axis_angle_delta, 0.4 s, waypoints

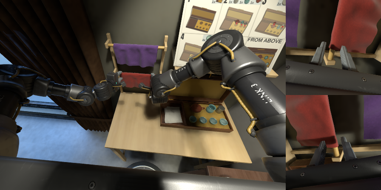R 650 -14 283, 95 16 -28, 29 -1 96, 36. L 655 199 283, 94 -19 -29, -29 1 -96, 36. Base. Head 5 52. Camera 126 7 758, 62 5 -78, 8 -100 0

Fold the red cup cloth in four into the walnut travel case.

right position: 4.4 -0.2 -1.7; rotation: -0.05 0.99 0.13 0.2
left position: 3.8 -0.2 -1.7; rotation: 0.17 0.31 -0.93 0.1
base: 0.0 0.0 0.0
head: -0.1 -0.1
